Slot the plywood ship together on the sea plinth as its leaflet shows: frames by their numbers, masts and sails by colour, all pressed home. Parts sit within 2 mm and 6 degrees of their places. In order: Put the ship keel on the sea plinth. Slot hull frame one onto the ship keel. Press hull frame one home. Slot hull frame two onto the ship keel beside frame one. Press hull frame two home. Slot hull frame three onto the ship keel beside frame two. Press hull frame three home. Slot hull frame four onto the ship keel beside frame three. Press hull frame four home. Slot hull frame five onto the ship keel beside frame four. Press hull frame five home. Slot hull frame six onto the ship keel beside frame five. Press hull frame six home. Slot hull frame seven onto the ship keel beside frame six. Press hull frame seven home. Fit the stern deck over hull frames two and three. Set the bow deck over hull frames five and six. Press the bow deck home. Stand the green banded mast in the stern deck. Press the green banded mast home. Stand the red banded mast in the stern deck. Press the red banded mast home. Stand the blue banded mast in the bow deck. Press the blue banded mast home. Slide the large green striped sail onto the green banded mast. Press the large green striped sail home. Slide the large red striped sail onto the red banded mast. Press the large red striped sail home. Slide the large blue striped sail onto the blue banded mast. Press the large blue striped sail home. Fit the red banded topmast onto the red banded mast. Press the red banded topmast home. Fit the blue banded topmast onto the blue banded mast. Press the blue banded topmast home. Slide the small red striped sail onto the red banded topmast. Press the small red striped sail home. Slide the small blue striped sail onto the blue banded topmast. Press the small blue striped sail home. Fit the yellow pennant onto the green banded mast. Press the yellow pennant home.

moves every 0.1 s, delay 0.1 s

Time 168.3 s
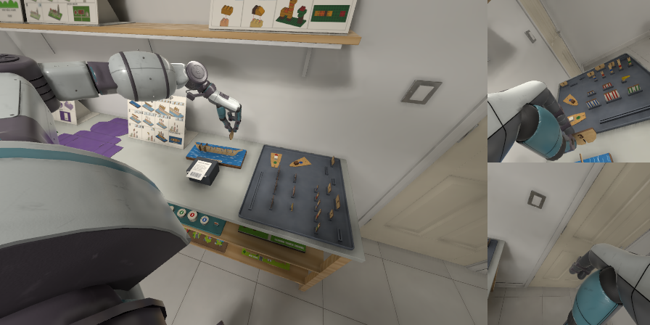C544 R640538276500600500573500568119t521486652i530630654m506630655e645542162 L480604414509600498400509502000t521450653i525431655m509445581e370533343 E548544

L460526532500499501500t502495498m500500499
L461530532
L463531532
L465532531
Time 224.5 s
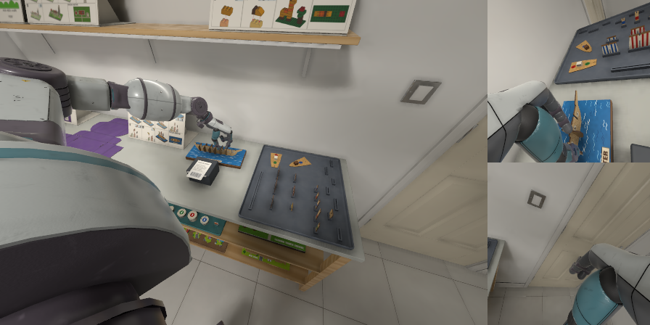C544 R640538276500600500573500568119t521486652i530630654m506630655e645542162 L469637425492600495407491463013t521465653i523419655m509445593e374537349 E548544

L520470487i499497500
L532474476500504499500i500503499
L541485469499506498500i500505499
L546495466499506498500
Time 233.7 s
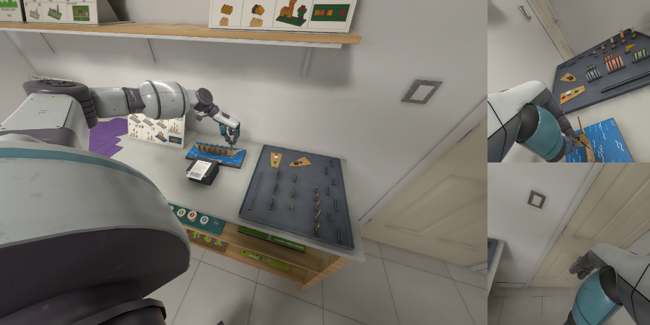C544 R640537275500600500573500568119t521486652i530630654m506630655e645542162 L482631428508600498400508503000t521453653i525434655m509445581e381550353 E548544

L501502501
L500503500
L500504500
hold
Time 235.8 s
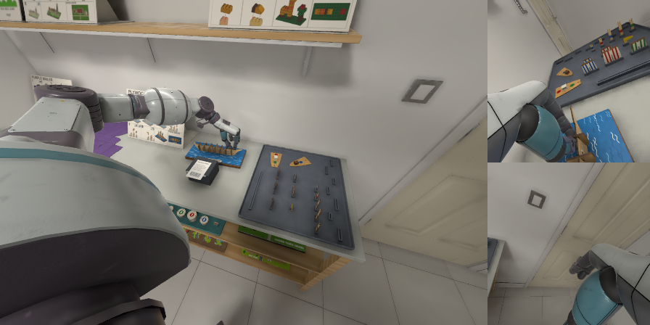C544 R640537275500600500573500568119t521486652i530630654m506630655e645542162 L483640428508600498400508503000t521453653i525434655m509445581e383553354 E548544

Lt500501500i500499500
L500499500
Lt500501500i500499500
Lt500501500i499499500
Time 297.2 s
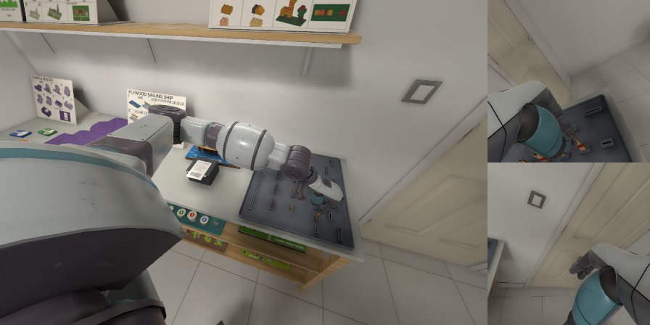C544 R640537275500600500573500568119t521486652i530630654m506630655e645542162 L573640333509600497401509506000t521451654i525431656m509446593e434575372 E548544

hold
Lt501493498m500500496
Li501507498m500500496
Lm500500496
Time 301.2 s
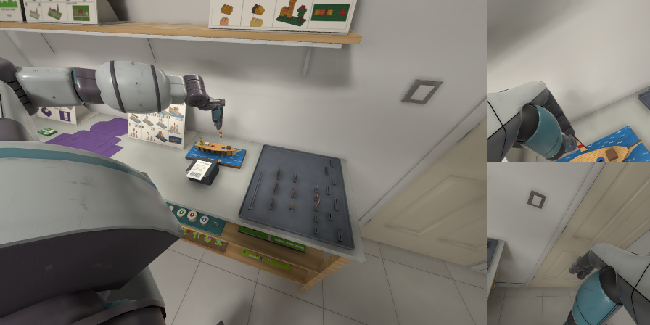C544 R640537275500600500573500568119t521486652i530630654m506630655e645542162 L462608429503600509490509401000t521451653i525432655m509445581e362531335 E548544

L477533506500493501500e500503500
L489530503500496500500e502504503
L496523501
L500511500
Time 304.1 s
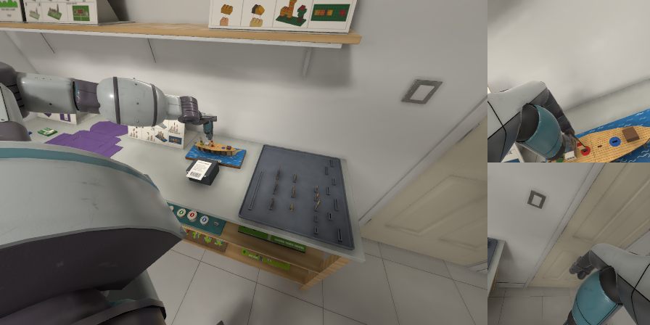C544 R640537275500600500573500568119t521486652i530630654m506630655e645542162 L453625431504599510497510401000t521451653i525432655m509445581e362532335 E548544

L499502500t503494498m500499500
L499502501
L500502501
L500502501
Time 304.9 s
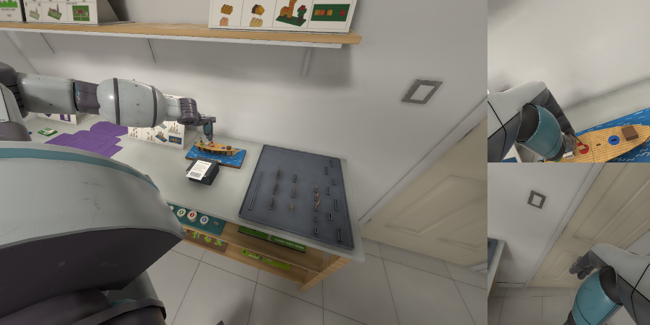C544 R640537275500600500573500568119t521486652i530630654m506630655e645542162 L453627431505599509497510401000t522451653i525432655m509444581e362532336 E548544

hold
L500501500
hold
Lt501496499i501505499
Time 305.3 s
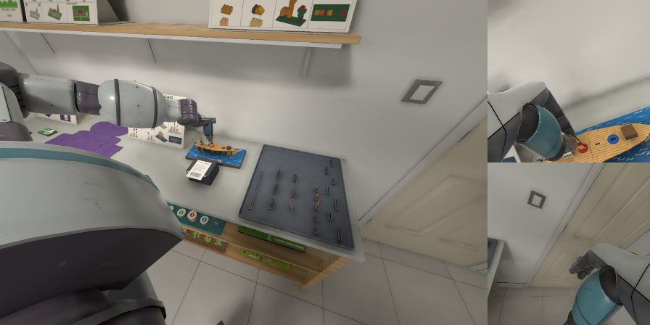C544 R640537275500600500573500568119t521486652i530630654m506630655e645542162 L453627431506599510497510401000t522451653i525432655m509444581e362532336 E548544

Lt500499500i500502500
L500500500t500501500i500500499
Li500500499
Lt500501500i500499500
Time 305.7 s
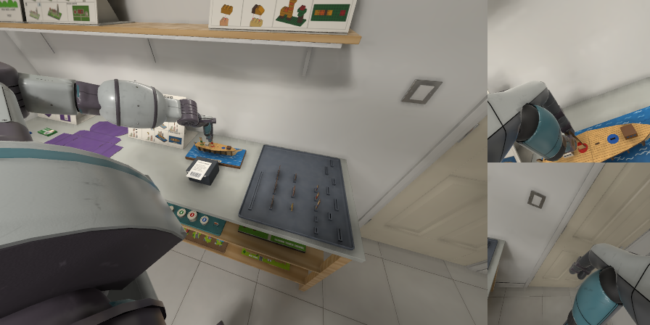C544 R640537275500600500573500568119t521486652i530630654m506630655e645542162 L453627430505599509497510401000t521452653i524432655m509444581e362532336 E548544

Li500498500
Lt501503500i500497500
Lt500507500i499493500m500501503
Lt500509500i499491500m500500502
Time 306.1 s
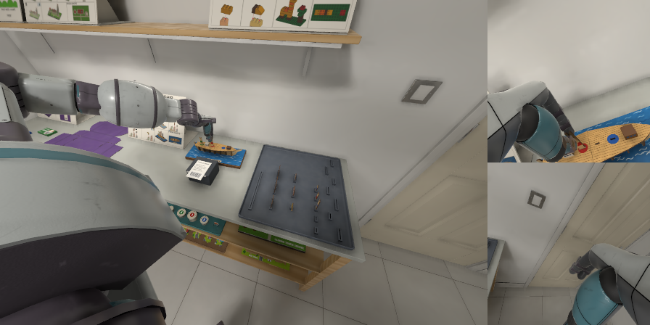C544 R640537275500600500573500568119t521486652i530630654m506630655e645542162 L453627431505599509497510401000t522454653i524429655m509444581e362532336 E548544

Li499494500m500502506
Lm500502506
Lm500501505
Lm500501504
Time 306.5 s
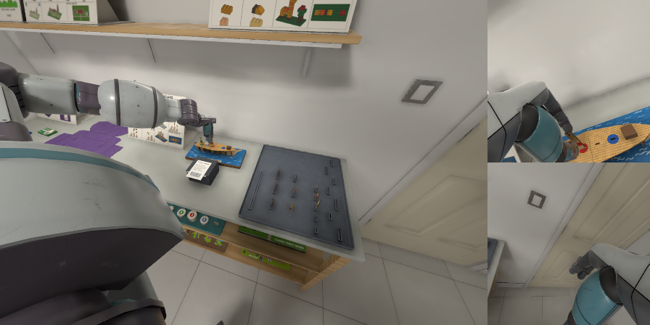C544 R640537275500600500573500568119t521486652i530630654m506630655e645542162 L453627431505599509497510401007t521462653i523422655m509447588e362532336 E548544

Lm500500503
L500498500m500499503
L500491500
L500484500500501500500
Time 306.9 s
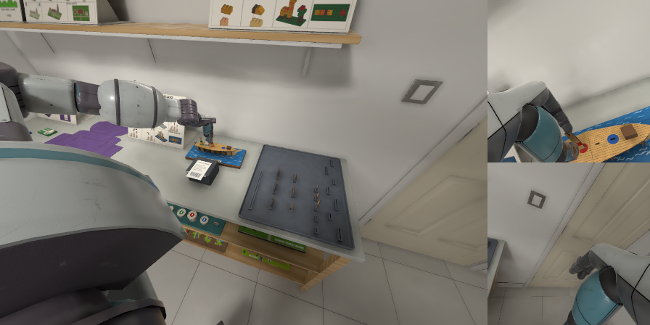C544 R640537275500600500573500568119t521486652i530630654m506630655e645542162 L453627431505599509497510401008t522462653i523422655m509446592e362532335 E548544

L500480499501503500500
L499480497501505500500m500500501
L499487494501510500500
L498495491501514501500e490494487
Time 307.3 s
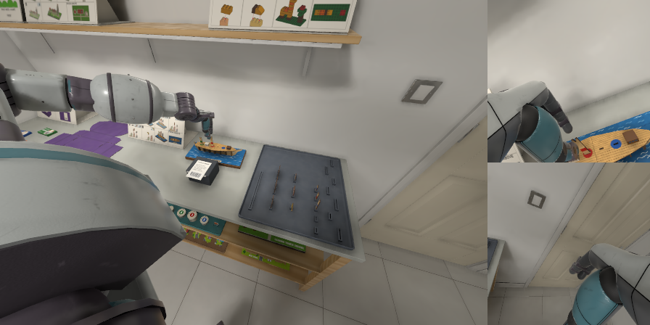C544 R640537275500600500573500568119t521486652i530630654m506630655e645542162 L453620430506599510493511401008t522462653i523422655m509446592e360530333 E548544

L498500491501515501500
L498501493501513501500
L498504495501509501500
L499506497500505500500
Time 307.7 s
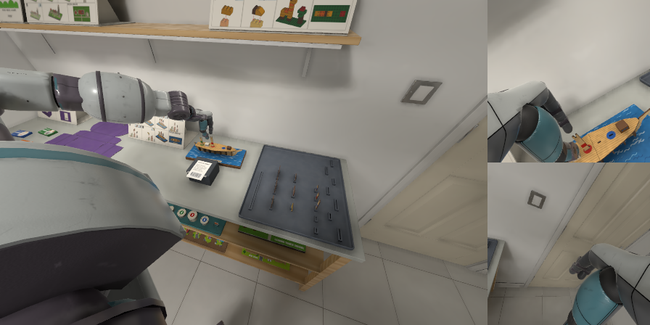C544 R640538276500600500573500568119t521486652i530630654m506630655e645542162 L452619427506599511472512405008t522462653i523422655m509446593e358528328 E548544

L500508499
L500511499
L500511500
L500511500500500500500
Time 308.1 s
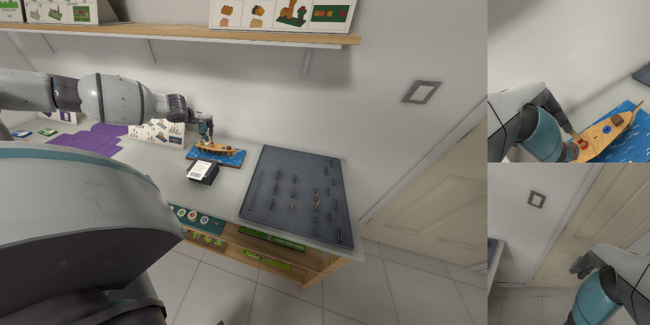C544 R640538276500600500573500568119t521486652i530630654m506630655e645542162 L452622426506599511470512405008t522462653i523422655m509446593e358528329 E548544

L500511500i500499500
L500510500
L499510500i500498500
hold
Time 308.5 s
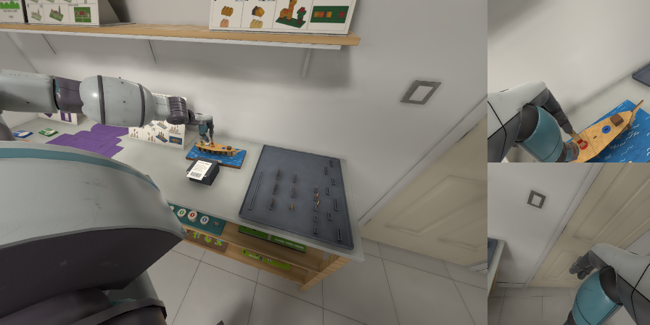C544 R640538276500600500573500568119t521486652i530630654m506630655e645542162 L452623427507599512470514406008t522462653i524423654m509446593e358528329 E548544

L499508500t500503500i499496501
L500501500t500504500i499493501
L502492499i499493501
L511482494499502501500
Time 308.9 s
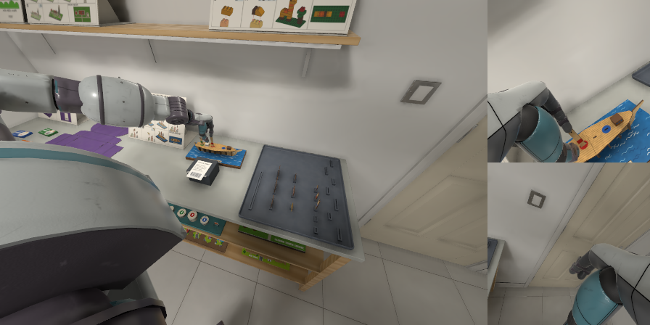C544 R640538276500600500573500568119t521486652i530630654m506630655e645542162 L452622426506599512470513406013t521465653i523418655m509446593e357527329 E548544

L522477486500505500500i500499500
L533484477500511500500i500502500
L541494472500516501500e506505508
L546502470499517501500e508509512
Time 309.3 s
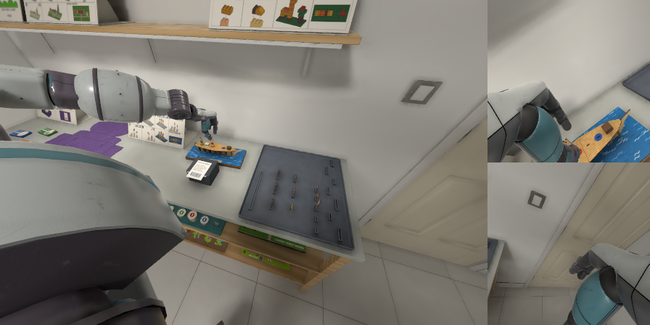C544 R640538276500600500573500568119t521486652i530630654m506630655e645542162 L462615419507599511460513409014t521466653i523416655m509446593e358527330 E548544

L548506470499516500500
L548507469499515500500
L548507468500515500500
L547506468500514500500
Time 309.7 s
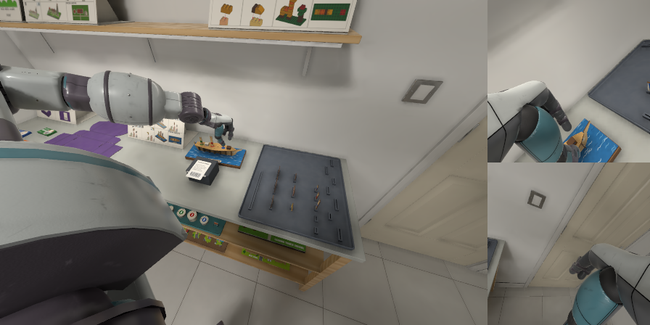C544 R640537275500600500573500568119t521486652i530630654m506630655e645542162 L479616408508599509442512419014t521466653i523417655m509446593e362530334 E548544

L548506468499514499500
L548507468499515500500
L548507469499515500500
L548506470500515500500
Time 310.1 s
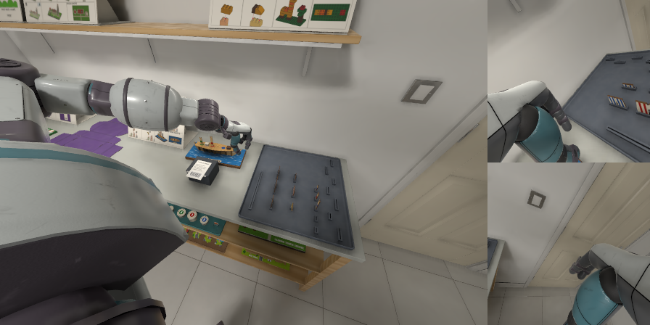C544 R640537275500600500573500568119t521486652i530630654m506630655e645542162 L502620394509599507425511435014t521466653i523417655m509446593e372538346 E548544

L548507469499514500500
L548507468499514500500
L547507468499515500500
L547507468500515500500e535520523
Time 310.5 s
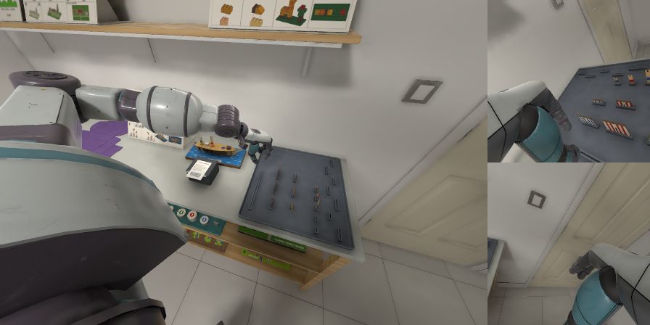C544 R640537275500600500573500568119t521486652i530630654m506630655e645542162 L522622381509599504413510452014t521466653i523417655m509446593e384549356 E548544

L548506469500514500500e539519523
L549505469500515500500e543521522
L548508468499515500500
L548507469499514500500
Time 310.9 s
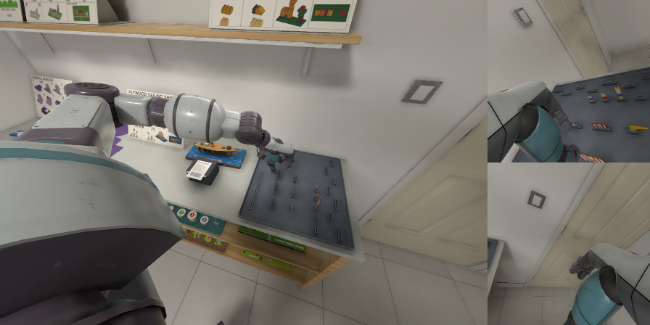C544 R640537276500600500573500568119t521486652i530630654m506630655e645542162 L542625368509600502405509471014t521466653i523417655m509446593e401558365 E548544

L548506469499514500500
L548506468499515500500
L547507469500516500500e550516513
L542507473500515499500
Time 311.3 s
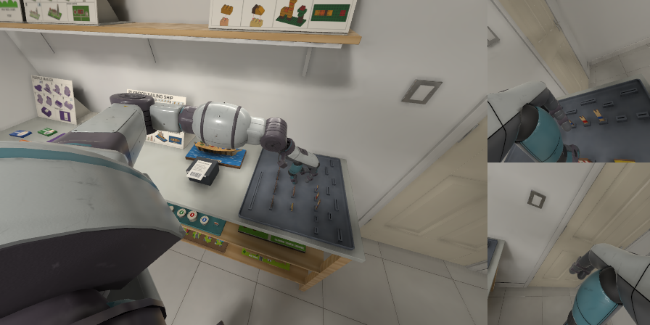C544 R640537276500600500573500568119t521486652i530630654m506630655e645542162 L562628355509600499401508492014t521466653i523417655m509446593e422566371 E548544

L535505478500512499500
L524506483499507500500
L516506489
L508504494
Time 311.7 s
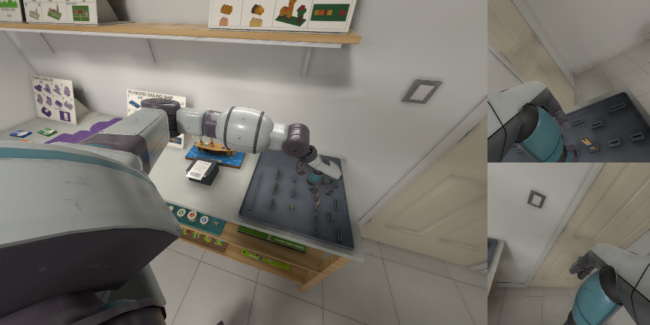C544 R640537275500600500573500568119t521486652i530630654m506630655e645542162 L575631347508600497401508506014t521466653i523417655m509446593e434570373 E548544

L502501499500500499500
L500500500
hold
hold
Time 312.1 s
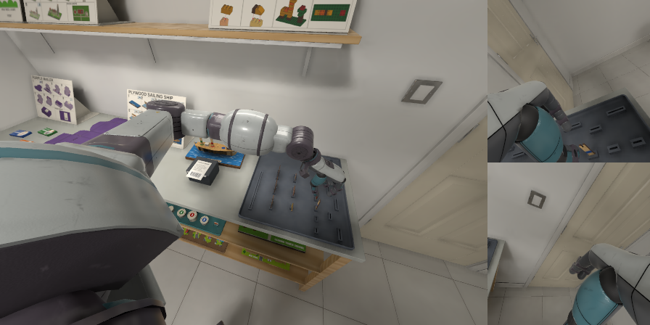C544 R640537275500600500573500568119t521486652i530630654m506630655e645542162 L577632346509600497401509507014t521466653i523417655m509446593e435571373 E548544

hold
L500508499t500497500i501504500
L500515497t500495500i501506500
L499519497i501506500
L500518498t500496500i501506500
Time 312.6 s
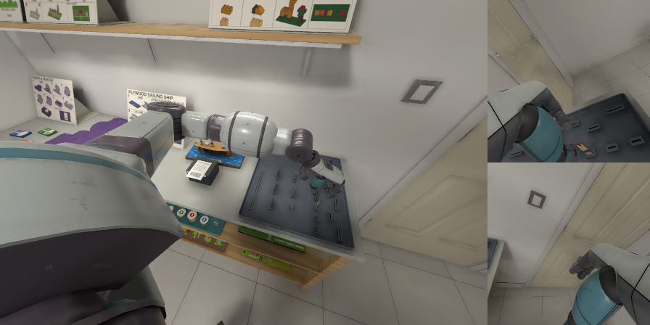C544 R640537275500600500573500568119t521486652i530630654m506630655e645542162 L577635346509600497401509506008t522463653i524422655m509446593e435573373 E548544

L500516499t500496500i501506500
L500514499t500496500i500506500e502503499
L499509500t500496500i500506500
Lt500496500i501506500
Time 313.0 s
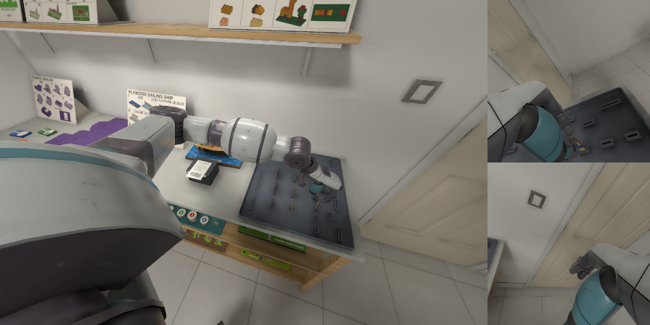C544 R640537275500600500573500568119t521486652i530630654m506630655e645542162 L577641345509600497401509507001t522458653i524428655m509446593e436575372 E548544

Lt500496500i501506500
Lt500495500
Lt500498500i500502500
Lt500497499i500504499m500500499
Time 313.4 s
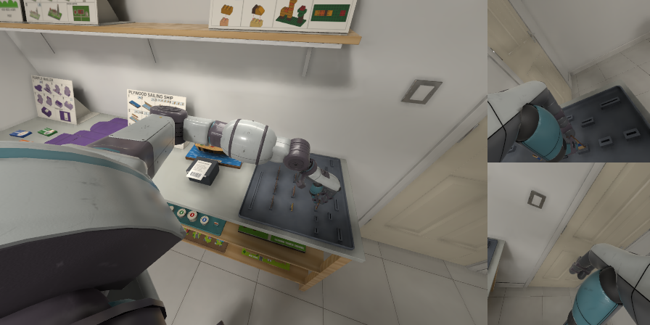C544 R640538276500600500573500568119t521486652i530630654m506630655e645542162 L577642345509600497401509507000t522454654i525433656m509446593e435575372 E548544

Lt500495498i501508497m500501496
Li501506498
Lt500492498i501507498m500500496
Lm500500496
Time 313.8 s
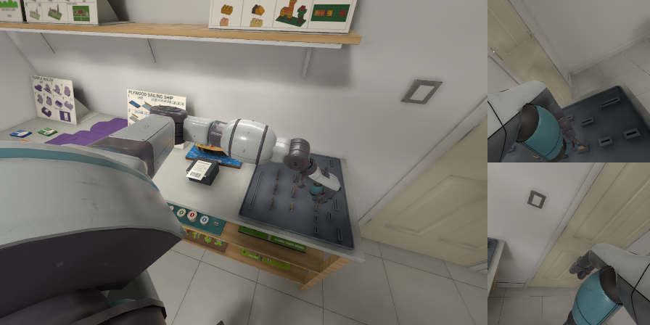C544 R640538276500600500573500568119t521486652i530630654m506630655e645542162 L577642345509600497401509507000t521454653i525435655m509447589e435575372 E548544

L500499500t501493498m500500496
L500495500m500500496
L500491500500499500500
L500486500m500499497
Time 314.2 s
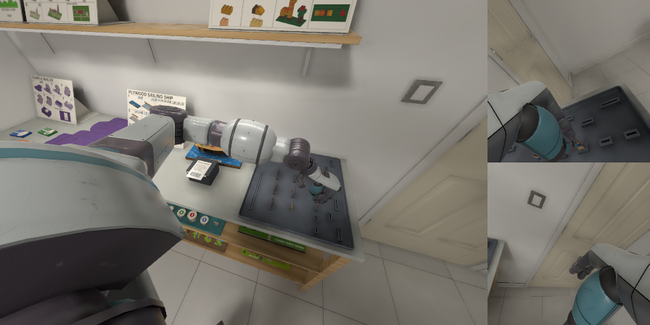C544 R640538276500600500573500568119t521486652i530630654m506630655e645542162 L577641345509600497401509506000t521454653i525435655m509446584e435574373 E548544

L499483500500499501500
L497474503500498500500
L493466506500496500500m500499498
L484462513500492500500
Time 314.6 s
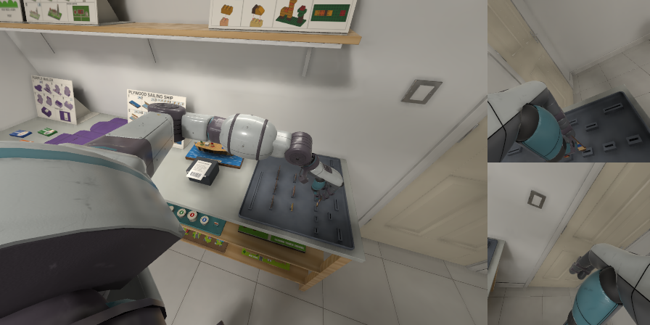C544 R640538276500600500573500568119t521486652i530630654m506630655e645542162 L575632346509600498400509504000t521454653i525435655m509445582e433571373 E548544

L476465518500488501500e473479500
L468472525500484500500e465480496
L464480529500482500500e460482493
L459487532500481501500e457483490
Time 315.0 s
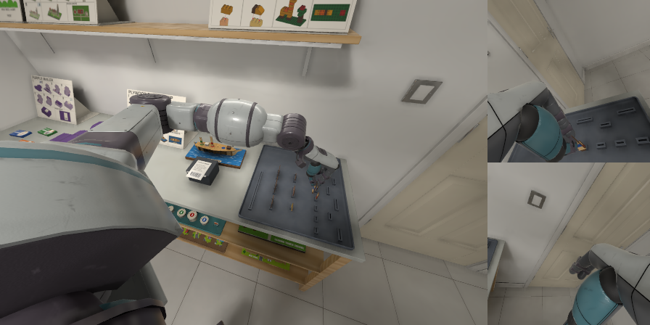C544 R640537275500600500573500568119t521486652i530630654m506630655e645542162 L565619354509600499402509485000t521454653i525435655m509445580e419563371 E548544

L457491534500481501500e456483488
L455493535500482501500e456481486
L455494535500482500500
L456493535500482500500
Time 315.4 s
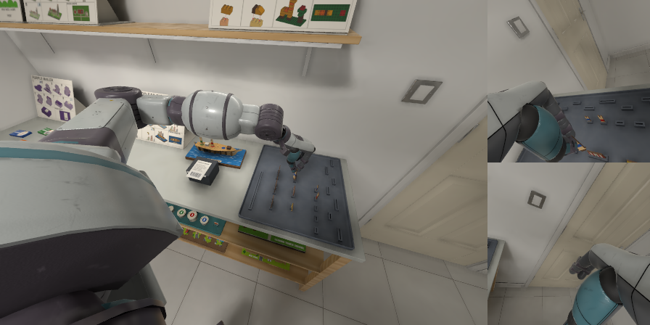C544 R640537275500600500573500568119t521486652i530630654m506630655e645542162 L547615368509600501409509460000t521454653i525435655m509445580e401555365 E548544

L456494535501482501500
L456493535501482501500
L456493535500482501500
L455493535500482501500
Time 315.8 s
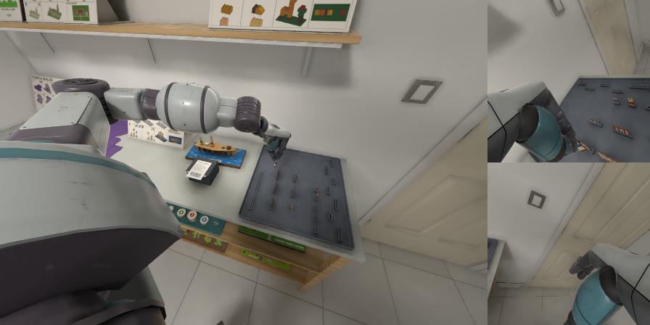C544 R640537275500600500573500568119t521486652i530630654m506630655e645542162 L528612382508600504423509437000t521454653i525435655m509445580e386548357 E548544

L455493535500482501500
L456493535501482500500
L456493535501481500500
L456493536500481501500
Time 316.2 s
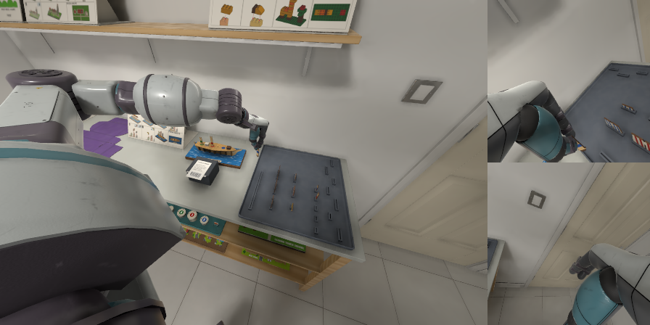C544 R640537275500600500573500568119t521486652i530630654m506630655e645542162 L509609396507600506441509420000t521454653i525435655m509445580e376541350 E548544

L456493536500482501500
L456493535500482501500
L456494535500482501500e486492487
L458497534501481501500e489497490
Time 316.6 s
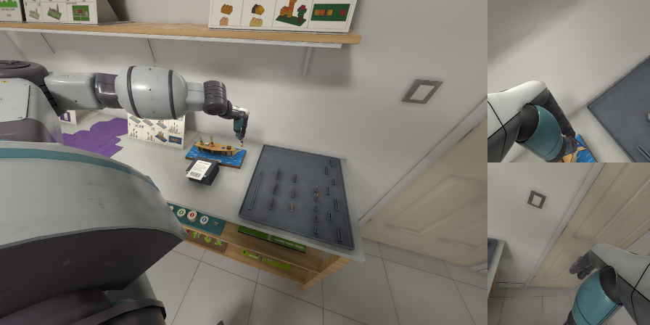C544 R640537275500600500573500568119t521486652i530630654m506630655e645542162 L490606411505600507464508407000t521454653i525435655m509445580e369536343 E548544

L460502532501481501500
L464511528501482501500
L469522524500484501500
L478532517500488500500
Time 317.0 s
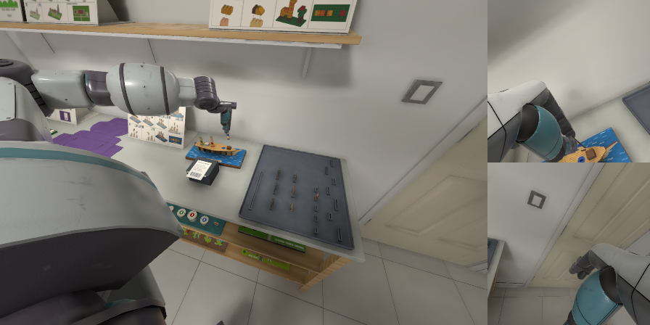C544 R640537276500600500573500568119t521486652i530630654m506630655e645542162 L476607422504600508487508401000t521454653i525435655m509445580e368535341 E548544

L486538511501492500500
L494533505501496501500
L498524502500498501500
L501512500
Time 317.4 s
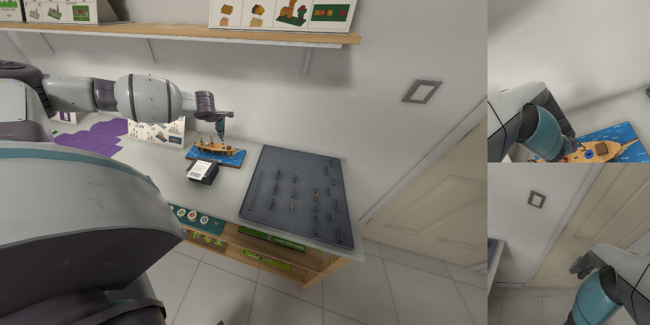C544 R640537275500600500573500568119t521486652i530630654m506630655e645542162 L469622427502600508500508400000t521454653i525435655m509445580e370537344 E548544

hold
L500500499
hold
hold
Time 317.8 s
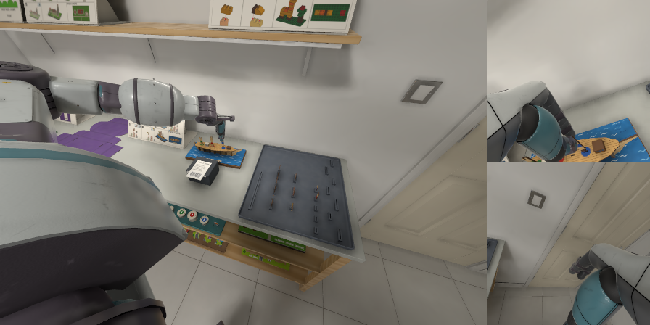C544 R640537275500600500573500568119t521486652i530630654m506630655e645542162 L469624427502600508500508400000t521454653i525435655m509445580e370538344 E548544

hold
L501502501t502492498i501506498
L501503501499500499500
L501503501498500499500
L500502501
